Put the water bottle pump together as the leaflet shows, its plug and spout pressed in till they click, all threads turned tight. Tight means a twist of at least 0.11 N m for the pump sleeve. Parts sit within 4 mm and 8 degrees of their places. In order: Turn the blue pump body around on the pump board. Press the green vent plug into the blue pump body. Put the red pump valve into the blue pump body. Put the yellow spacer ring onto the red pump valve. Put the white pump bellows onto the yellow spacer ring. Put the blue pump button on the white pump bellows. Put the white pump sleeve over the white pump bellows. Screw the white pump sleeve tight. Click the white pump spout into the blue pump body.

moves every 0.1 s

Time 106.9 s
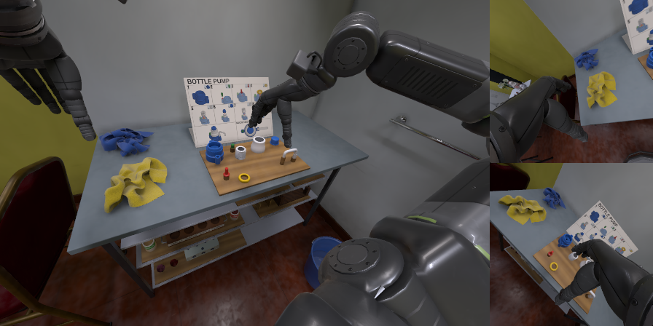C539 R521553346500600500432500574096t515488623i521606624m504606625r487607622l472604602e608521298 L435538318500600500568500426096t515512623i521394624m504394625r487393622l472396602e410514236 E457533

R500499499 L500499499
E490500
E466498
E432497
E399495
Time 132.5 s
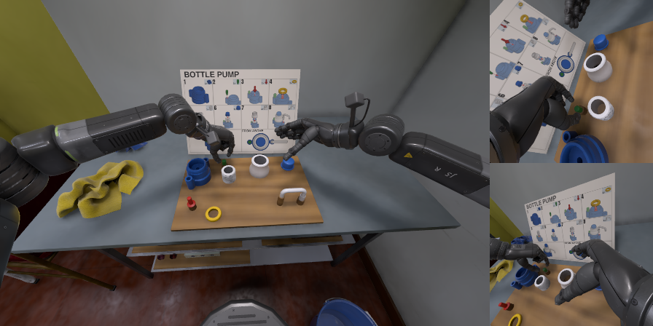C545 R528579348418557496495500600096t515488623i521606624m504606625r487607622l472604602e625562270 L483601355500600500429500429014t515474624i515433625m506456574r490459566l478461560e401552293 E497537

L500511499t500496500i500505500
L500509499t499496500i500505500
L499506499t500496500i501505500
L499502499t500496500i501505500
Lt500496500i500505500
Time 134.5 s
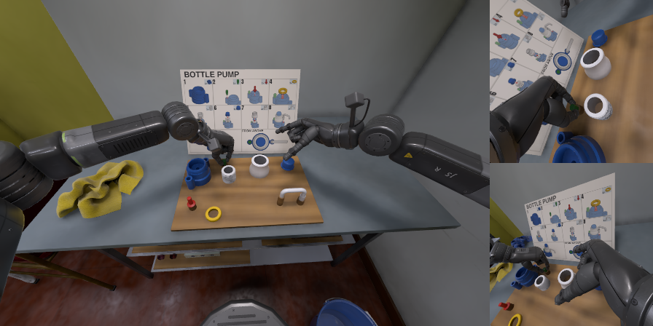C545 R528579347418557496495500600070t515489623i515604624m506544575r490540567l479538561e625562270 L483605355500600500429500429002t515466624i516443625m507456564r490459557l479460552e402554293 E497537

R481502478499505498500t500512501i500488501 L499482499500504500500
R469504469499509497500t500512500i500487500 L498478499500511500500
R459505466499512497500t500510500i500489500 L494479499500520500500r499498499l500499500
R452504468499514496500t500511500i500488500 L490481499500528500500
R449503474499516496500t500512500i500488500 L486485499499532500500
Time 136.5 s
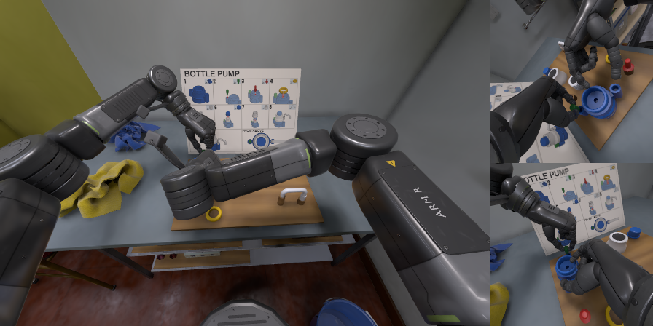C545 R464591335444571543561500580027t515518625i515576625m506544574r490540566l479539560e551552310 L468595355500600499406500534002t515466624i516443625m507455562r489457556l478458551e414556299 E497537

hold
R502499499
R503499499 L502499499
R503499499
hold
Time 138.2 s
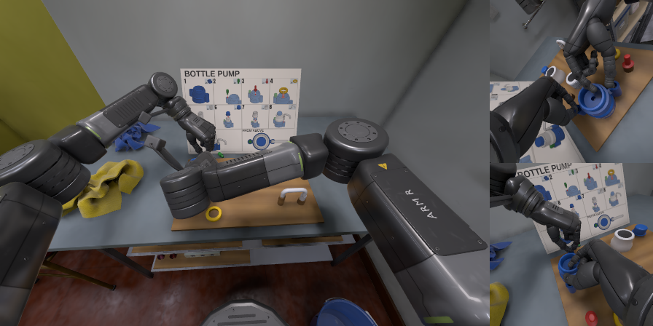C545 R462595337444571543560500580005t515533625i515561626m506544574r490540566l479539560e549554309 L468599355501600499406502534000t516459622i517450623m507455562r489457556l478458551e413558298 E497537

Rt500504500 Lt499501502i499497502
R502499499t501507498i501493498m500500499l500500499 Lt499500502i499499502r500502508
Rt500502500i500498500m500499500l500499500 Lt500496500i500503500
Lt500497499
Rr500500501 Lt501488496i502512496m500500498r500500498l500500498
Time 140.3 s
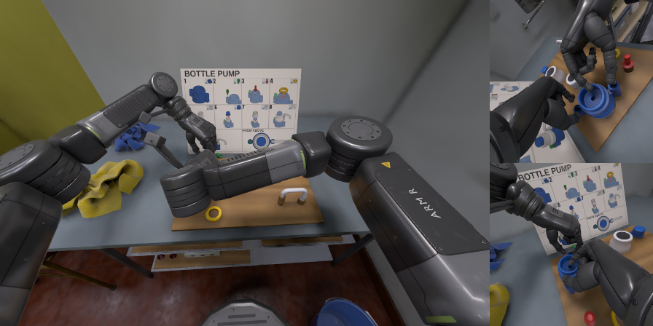C545 R463592336444571543561500580013t515527625i515566626m507544575r490540566l479539560e550553309 L468599355501600499406502534013t515473624i515433625m507457574r490460566l479461559e413558298 E497537

R515482484500498501500 L502492500501498500500
R519485478500495501500 L504486503502495500500t500499500
R531487478501491502500 L508490510506488499500
R543486483501487503500 L512500516510479498500
R554486492501484504500 L514510519514472499500
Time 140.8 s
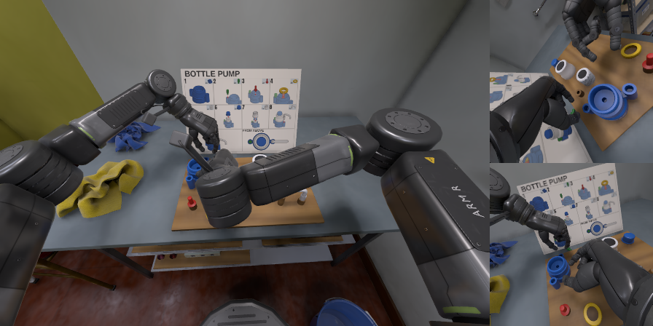C545 R477585328437569536549501587013t515527625i515566626m507544575r490540566l479539560e565549309 L471597360502600508401501515013t515473624i515433625m507457574r490460566l479461559e411558297 E497537

R556486499501481505500 L515513519515468500500e478504489
R557487504501479505500 L515515519516467501500
R556488507501479506500 L514516518516468502500
R555488511501480506500 L513515514513474503500
R554489514501480505500e569499438 L510514511509481502500
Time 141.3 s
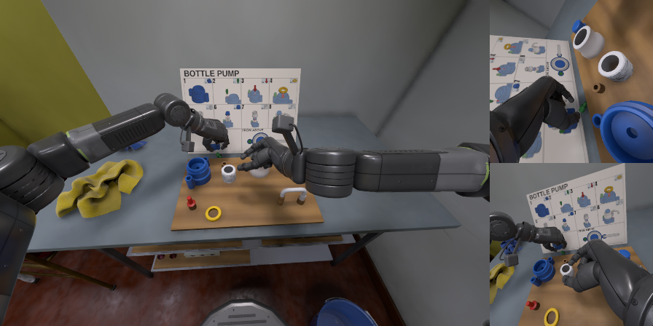C545 R502580330423562513518502598013t515527625i515566626m507544575r490540566l479539560e609550290 L476604370488595529406499466013t515473624i515433625m507457574r490460566l479461559e403558294 E497537

R552488518502482505500e551493443 L506509506505490501500
R548488521502484505500
R537490521502488504500
R526492521501491502500 L499500499
R513495514501495501500
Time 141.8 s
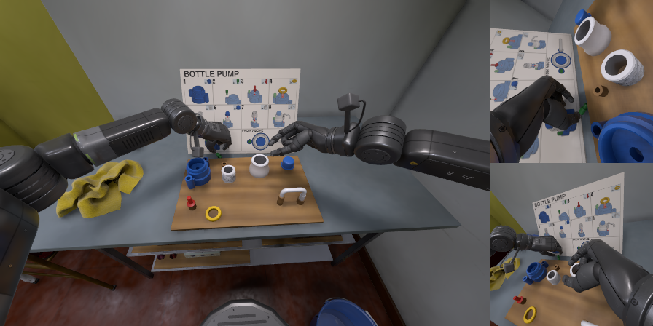C545 R520576338418558497497500600013t515527625i515566626m507544575r490540566l479539560e625546270 L477606371486594531408500461013t515473624i515433625m507457574r490460566l479461559e404558295 E497537

hold
hold
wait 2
R499499499
hold
L498499499
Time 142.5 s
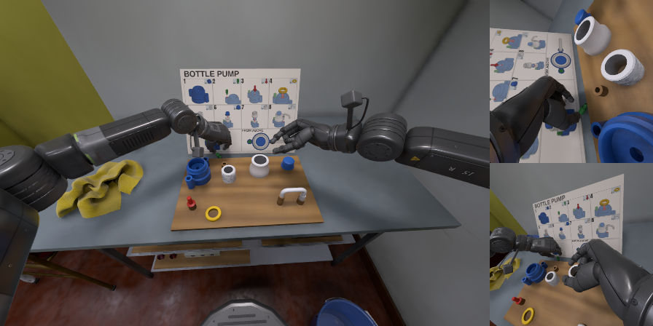C545 R522575340418557496495500600013t515527625i515566626m507544575r490540566l479539560e625546270 L477606371486594531408500461013t515473624i515433625m507457574r490460566l479461559e405558295 E497537

hold
hold
hold
L498504500
L497510501
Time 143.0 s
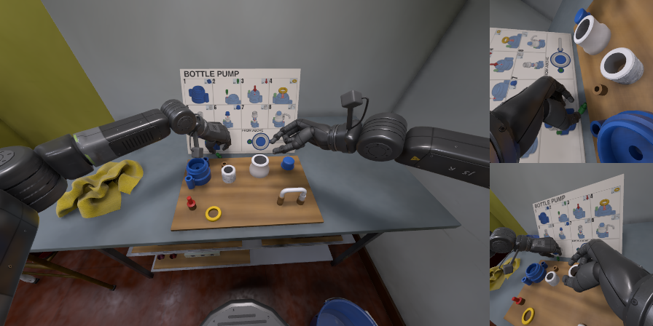C545 R522575340418557496495500600013t515527625i515566626m507544575r490540566l479539560e625546270 L477607371486594531408500461013t515473624i515433625m507457574r490460566l479461559e404559295 E497537

L496514501
L496513500
L496511500
L497507500
L498504500
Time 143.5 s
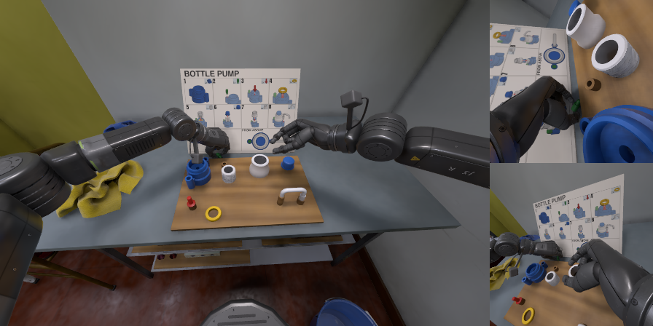C545 R522575340418557496495500600013t515527625i515566626m507544575r490540566l479539560e625546270 L475613372486594531408500461012t515473624i515434625m507457574r490460566l479461559e404562294 E497537

L499502500i500499501
hold
Lt500497500i500502500
Lt500500501i500499500
Lt500496500i500505500
Lt500496500
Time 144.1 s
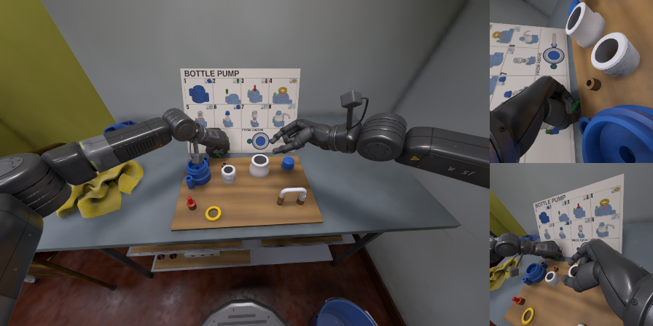C545 R522575340418557496495500600013t515527625i515566626m507544575r490540566l479539560e625546270 L475613372486594532408500461010t515471624i515434625m507457574r490460566l479461559e404562294 E497537

Lt500495500i500505500
Lt500496500i501507500
Lt500496500
Lt500501500
Lt500495498i501508497m499500499r500500499
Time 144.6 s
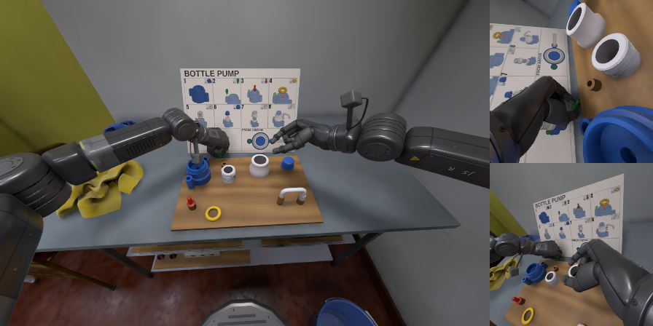C545 R522575340418557496495500600013t515527625i515566626m507544575r490540566l479539560e625546270 L475613372487594532408500461004t515467625i515439627m507457574r490460566l479461559e404562294 E497537

Lt501489496i502512495m500500497r500500497l500500498
Lt502484495i503514494
Lm500500497r500500497l501500497
Lt502486496m500500497r500500497
Lt502487496i502514495m500500497r500500497l501499498
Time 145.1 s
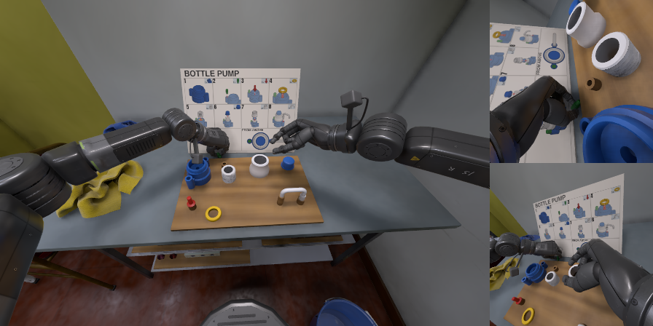C545 R522575340418557496495500600013t515527625i515566626m507544575r490540566l479539560e625546270 L475613372487594532408500461001t515465624i516441625m506457570r490460562l479461556e404562294 E497537

L499500498500500500500m500500497r500500497l500500498
hold
Lm500500497r500499497l500500498
L499499498
L499492498m500500497r500499498l500499498
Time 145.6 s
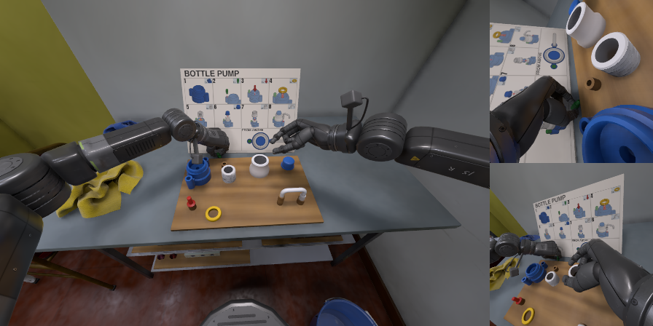C545 R522575340418557496495500600013t515527625i515566626m507544575r490540566l479539560e625546270 L475613372487594532408500461001t515465624i516441625m507456566r490460558l479460553e404562294 E497537

L500482498500499500500e500489501
L503468493500496500500e498481500
L506460484500492500500m500499498r499499499l500499499e496476499
L512463470500488500500t502491497i501510497e494476497
L517470459500484500500t502493498i501508498m500499499r500499499l500499499
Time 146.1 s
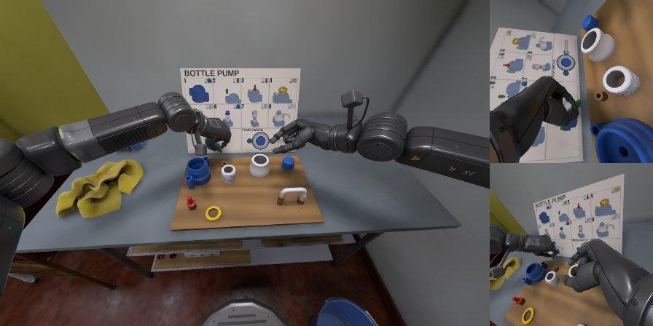C545 R522575340418557496495500600013t515527625i515566626m507544575r490540566l479539560e625546270 L478599364483594530413500450002t515465624i516441625m507455563r490459557l478459551e402554293 E497537

L521481451500480500500t502491497i501510497r500498499
L522488448500478500500t502489496i501511496
L523496447500476500500t502488496i502513496
L523500447500476499500t502486495i502514495
L523507447499477499500e530495514
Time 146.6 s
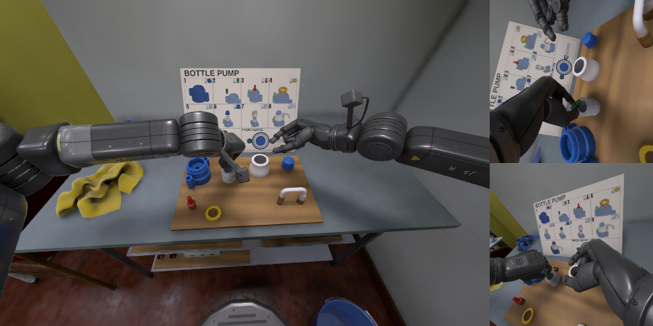C545 R522575340418557496495500600013t515527625i515566626m507544575r490540566l479539560e625546270 L489595339473594522437501422002t515465624i516441625m507455563r490457556l478458551e406548296 E497537

L522512448499478500500
L519518453499480500500
L516524459500483500500
L510524473500489500500
L506521484500493500500
